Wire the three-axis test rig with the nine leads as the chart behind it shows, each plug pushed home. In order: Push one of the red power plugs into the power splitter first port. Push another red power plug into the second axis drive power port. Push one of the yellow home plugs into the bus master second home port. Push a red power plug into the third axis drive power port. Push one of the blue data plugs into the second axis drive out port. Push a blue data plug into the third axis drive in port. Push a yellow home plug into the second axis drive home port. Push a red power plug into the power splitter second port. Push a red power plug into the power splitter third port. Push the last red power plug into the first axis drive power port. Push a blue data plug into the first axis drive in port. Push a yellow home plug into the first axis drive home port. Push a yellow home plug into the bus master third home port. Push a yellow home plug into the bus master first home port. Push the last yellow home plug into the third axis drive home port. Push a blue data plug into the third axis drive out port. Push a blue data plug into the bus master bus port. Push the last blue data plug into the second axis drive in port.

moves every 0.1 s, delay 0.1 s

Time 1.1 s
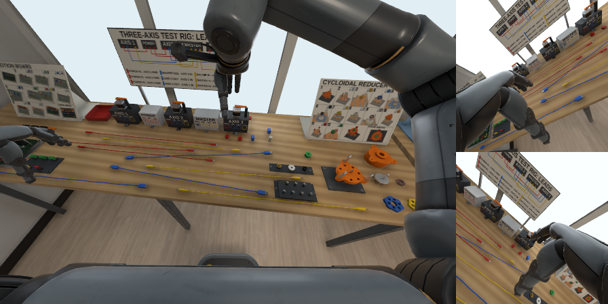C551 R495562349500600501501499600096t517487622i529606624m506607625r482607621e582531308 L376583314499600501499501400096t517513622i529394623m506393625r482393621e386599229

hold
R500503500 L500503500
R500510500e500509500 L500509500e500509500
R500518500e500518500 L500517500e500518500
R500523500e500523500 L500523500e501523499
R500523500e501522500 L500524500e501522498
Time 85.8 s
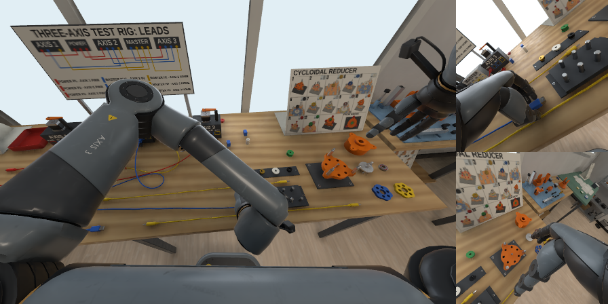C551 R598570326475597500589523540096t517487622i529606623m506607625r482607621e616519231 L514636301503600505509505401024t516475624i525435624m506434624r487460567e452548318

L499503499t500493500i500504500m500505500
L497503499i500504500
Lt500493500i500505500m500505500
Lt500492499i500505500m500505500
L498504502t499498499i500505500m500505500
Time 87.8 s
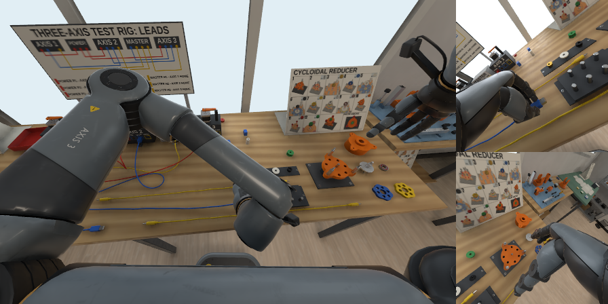C551 R598569326475597500589523540096t517487622i529606623m506607625r482607621e616519231 L511622303503600506518505402010t517468624i525441624m506441624r487459557e446540318

L476474530500473501500r500498499e483477497
L474484533500470501500e490471495
L474490532500470500500e490479495
L474494532500469500500e490485496
L473496532500469501500e491491497
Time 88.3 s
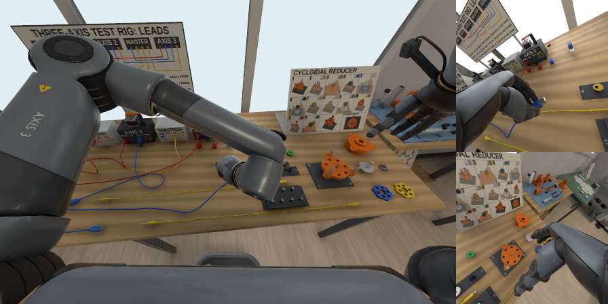C551 R598570326475597500589523540096t517487622i529606623m506607625r482607621e616519231 L498613320499600506566505425010t517467624i525441624m506441624r486457556e438529316

L473497532500470501500e493492497
L473498531500470501500e493493497
L474498532501470501500
L474501532501470501500e494502500
L473509534500470500500e498504501
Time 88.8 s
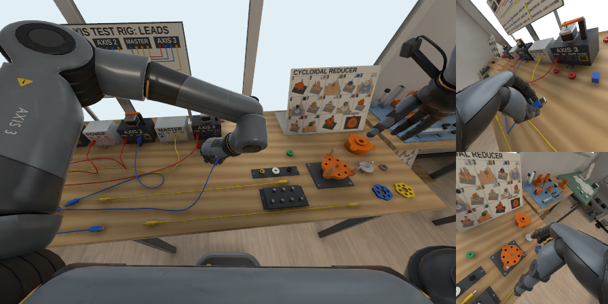C551 R598569326475597500589523540096t517487622i529606623m506607625r482607621e616519231 L483612337495600504596506472010t517467624i525441624m506441624r486457556e434527315

L474517536501471500500e500511503
L477521533501475500500e501520505
L482521527500480500500
L488516518500487500500
L493510510501493500500
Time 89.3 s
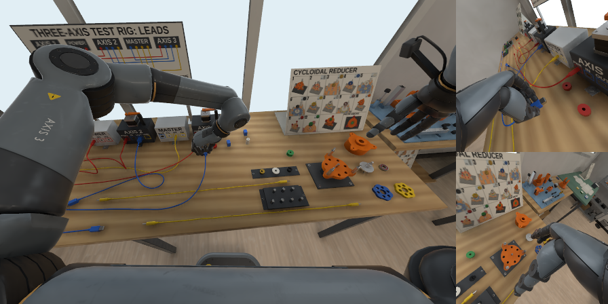C551 R598569326475597500589523540096t517487622i529606623m506607625r482607621e616519231 L473622352494600502599506514010t517468624i525441624m506441624r486457556e435536316

L497504504501497500500
hold
hold
hold
hold
L497502513501504500500t505470488
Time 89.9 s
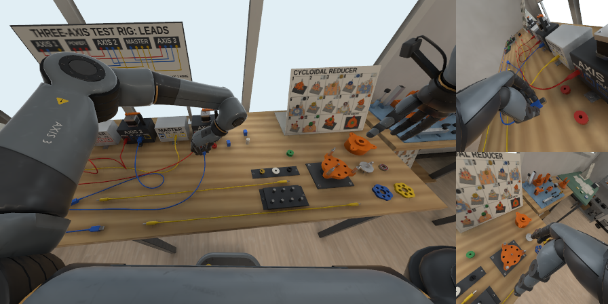C551 R598569326475597500589523540096t517487622i529606623m506607625r482607621e616519231 L472623353494600502598506516010t517467624i525441624m506441624r486457556e435537317

L494504527501508500500
L494508535
L496510538
L497508536501501500500
L498504530
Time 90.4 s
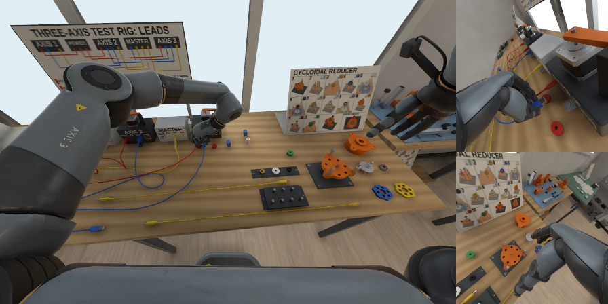C551 R598569326475597500589523540096t517487622i529606623m506607625r482607621e616519231 L470627371494600503599506509010t518468624i525441624m506441624r486457556e441542318

L498501521
L499500513
L499500508
L500501506
L499503505
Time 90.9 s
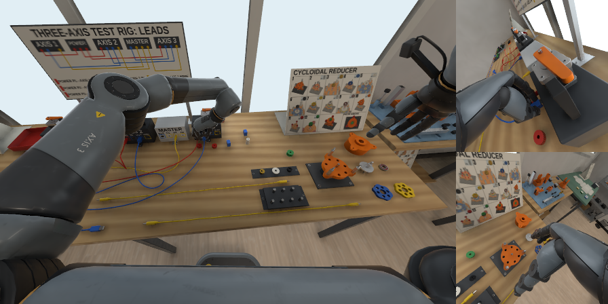C551 R598569326475597500589523540096t517487622i529606623m506607625r482607621e616519231 L469627378494600504599506509010t518468624i525441624m506441624r486457556e445546318

L500504504
L500501504
L499500505
hold
hold
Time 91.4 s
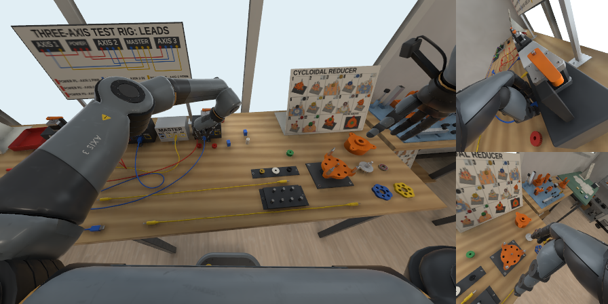C551 R598569326475597500589523540096t517487622i529606623m506607625r482607621e616519232 L469628380494600504599506509009t517467624i525441624m506442624r486457556e446547318

L500500503
hold
L499500503t505466484i499517493m500516491
L499500504501500500500t506462482i498519493m500518490
L499500505502500500500t506462481i498519492m500519490
L500500505503500500500t506461481
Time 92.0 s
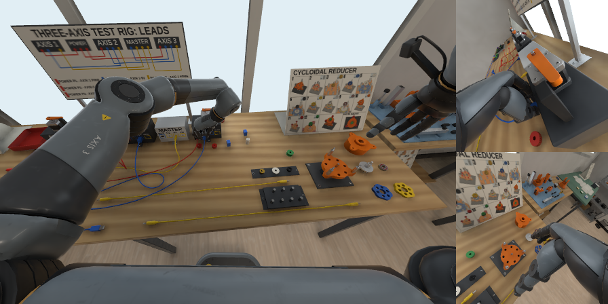C551 R598569326475597500589523540096t517487622i529606623m506607625r482607621e616519231 L469628380494600504599506509010t517467624i525441625m506441624r486457556e446547318

L499500506504500500500
L499500508504500500500
L499500509
L500501510502500501500
L500501511
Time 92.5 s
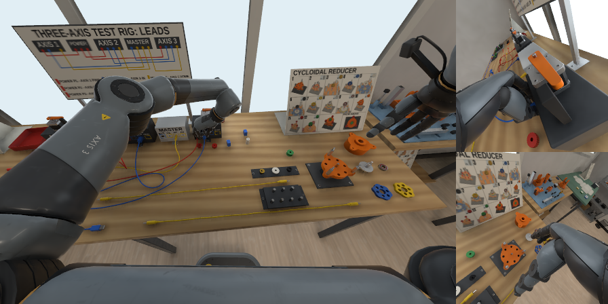C551 R598569327475597500589523540096t517487622i529606623m506607625r482607621e616519232 L469628382494599508599506509009t516467624i525441625m506441624r486457556e447547319

L500501510
L500501511t506461480m500517491
hold
L499501511
hold
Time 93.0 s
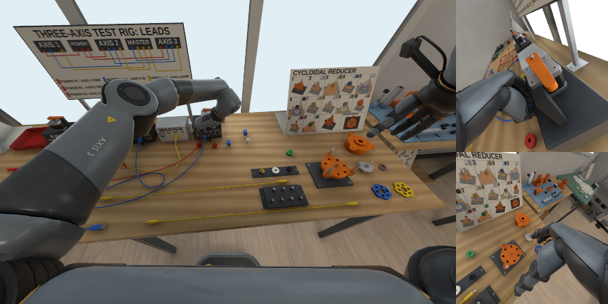C551 R598569327475597500589522540096t517487622i529606623m506607625r482607621e616519233 L469628383493599509599506510009t515466624i525441625m506441624r486457556e448548319

L499501511
L499501511501501499500
hold
hold
L499501507t505470487i499515494m500514493
L499500504t501489497i500505498m500505498
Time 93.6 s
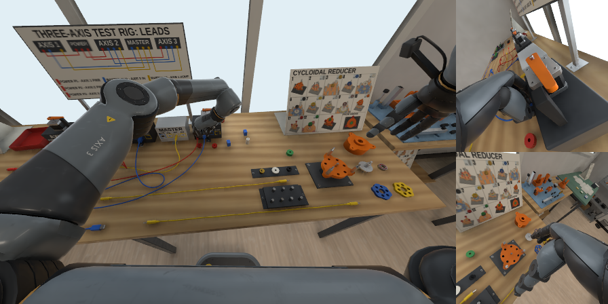C551 R598569327475597500589523540096t517487622i529606623m506607625r482607621e616519233 L469628383493599509599506510009t515466624i525441625m506440624r486457556e447548319

L499500502t500501500i500499500m500499500
L499499501t500501500i500499500m500499500
Lt500502500i500498500m500499500
Lt500502500i500498500m500498500
Lt500504499i500495500m500495500r500501502
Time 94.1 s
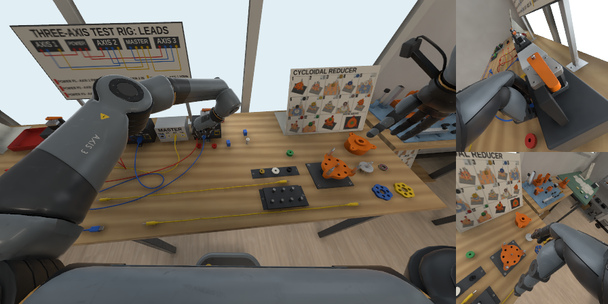C551 R598569326475597500589523540096t517487622i529606623m506607625r482607621e616519231 L469628382493599510599506510014t515469624i525439625m506438625r486457556e446546318

Lt501503499i501495500r500501505
Lt501501500i501494500m500497500r500501505
L499494501r500501505
L500485500i500495500r500501505
L501476492m500501500r500501505
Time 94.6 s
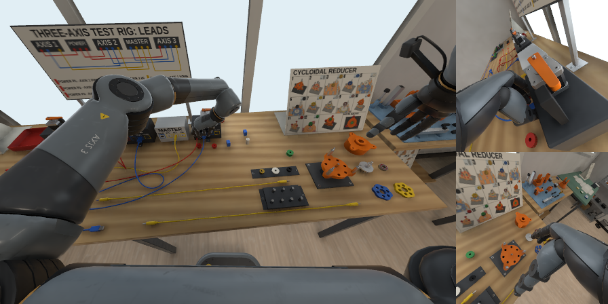C551 R598569326475597500589523540096t517487622i529606623m506607625r482607621e616519231 L469626381493599510599506509021t516472624i525434624m506434624r487459562e445544318

L503471478500501499500
L501472464499504498500i500502500
L494477453499506498500i500504500
L481478452498507497500
L467475460498508495500
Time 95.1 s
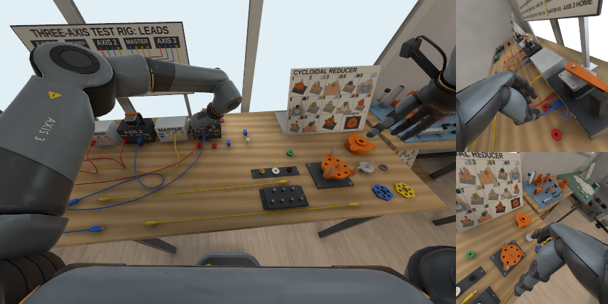C551 R598570326475597500589523540096t517487622i529606623m506607625r482607621e616519231 L468613365497599511600503503021t516472624i525434624m506435624r487459566e427528314

L457472469498508495500
L452471474498508495500
L450471477497509495500
L450471477497509495500
L450471477498509496500
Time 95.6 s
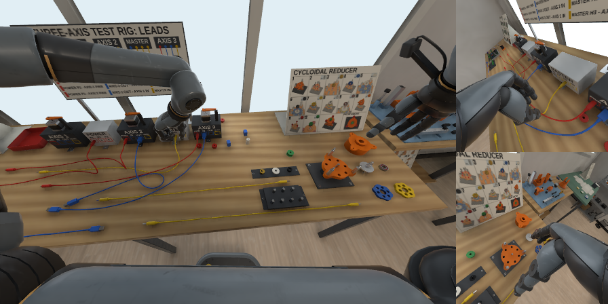C551 R598569326475597500589523540096t517487622i529606623m506607625r482607621e616519231 L445598350508599508599493486020t516472624i525435624m506435624r487459566e396517292

L450471478499509496500
L451471478498509496500
L451471478498509495500
L451471478498509495500
L451471479499509495500
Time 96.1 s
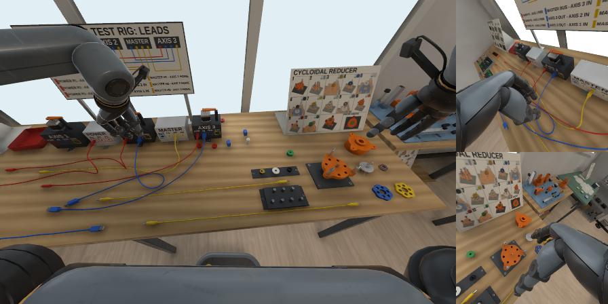C551 R598569326475597500589523540096t517487622i529606623m506607625r482607621e616519231 L418582338518598504594484470020t516472624i525435624m506435624r487459566e376522257

L456474480499508496500
L464478484499506497500
L473484489499505498500
L483490493499503499500
L492495496499502499500
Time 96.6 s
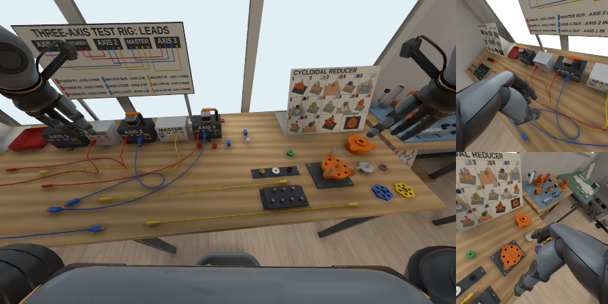C551 R598569326475597500589523540096t517487622i529606623m506607625r482607621e616519231 L399571329524597500588478459020t516472624i525435624m506435624r487459566e373530238

L497498499
hold
hold
hold
Rm500499500
Rm500485500r501492501
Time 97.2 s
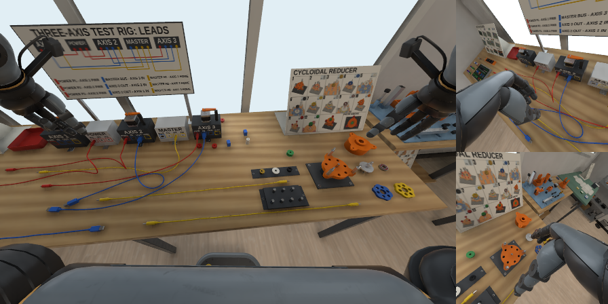C551 R598569326475597500589523540096t517487622i529606623m506607625r482607621e616519231 L398570328525597499588477458020t516472624i525435624m506435624r487459566e373530237

Rm500453486r503463497
Ri500499500m500444466r505437472
Rm500455454r504445451
Rm500480463r502470454
Rr500493473
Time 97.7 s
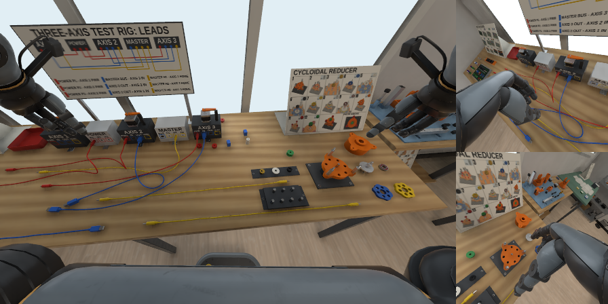C551 R598569326475597500589523540072t517487622i529605624m506545582r487541579e616519231 L398570328525597499588477458020t516472624i525435624m506435624r487459566e373530237

hold
Rr500500494
R495500502500498500500t500505502i499490502
R485501505501496500500t500511502i498484500
R473502509503492500500i499485498
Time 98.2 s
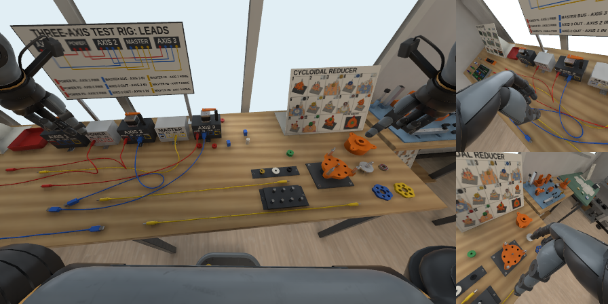C551 R595570327475597500587522543062t517491623i528596625m506544575r487540567e617520233 L398570329525597499588477458020t516472624i525435624m506435624r487459566e373530237

R462503514504489500500t500510501i499488493
R452504517504486500500t500509496i499489486
R445505519505484500500t500510492i499489487
R442505521505483500500t500511487i499490491
R442505521505483500500t500511486i499490497
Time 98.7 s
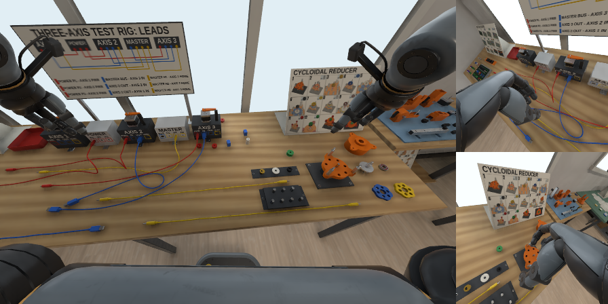C551 R570572336476597501573518566035t517509617i527576610m506544575r487540567e620527251 L398570328525597499588477458020t516472624i525435624m506435624r487459566e373530237

R442505521506483500500t500511490i499490499e496518551
R442505520506483501500t500511495i499495500e491516550 Le500503501
R441505520506482501500t500510499i500496500e485516550
R441505521506482500500t500503500i500498499m500500499e481516549
R447505519505484500500t501509498i499488495m500500497r500500498
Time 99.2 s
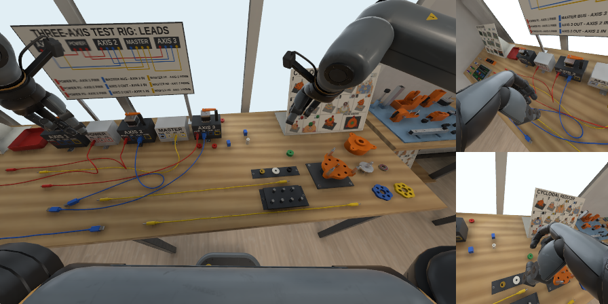C551 R538574348475597502548510587015t517524608i526566609m506544575r487540567e614536279 L398570329525597499588477458020t516472624i525435624m506435624r487459566e373531237

R457504515504487501500t500499500i500499500m500500499r500500499
R469503511504491501500t500502500m500500501r500500501
R481502507503494500500t500503500i500500501m500500501r500500501
R490501503t501513496i499489495m500500497r500500498
Rt500501500i500501500m500500501r500500499
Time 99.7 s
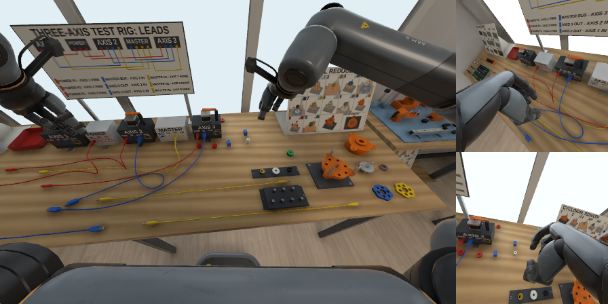C551 R523576353475597503534506594006t518530607i525560607m506544574r487540566e607540290 L398570329525597499588477458020t516472624i525435624m506435624r487459566e373531237

Ri500505502m500500501r500500501
Rr500500502
Rr500500501
R500500500 B500500502
B499500506
